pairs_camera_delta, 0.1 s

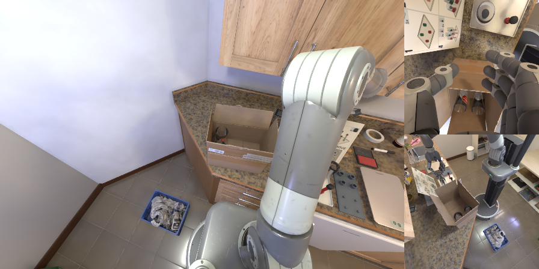R 520 -24 724, 3 52 86, -20 84 -50, 45, tips 0 -36 176, 30 32 178, 0 33 178, -30 32 178. Base. Camera 1848, 0 -59 -80

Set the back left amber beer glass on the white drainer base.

position x=-47 y=-19 z=+8 rotation rx=+0.0 ry=-4.6 rz=-5.3 grip=-4 thumb thumb_x=+0 thumb_y=+2 thumb_z=+0 index index_x=+0 index_y=-2 index_z=+0 middle middle_x=+0 middle_y=-2 middle_z=+0 ring ring_x=+0 ring_y=-2 ring_z=+0 | base forward=+0 left=+0 turn_left=+0.0
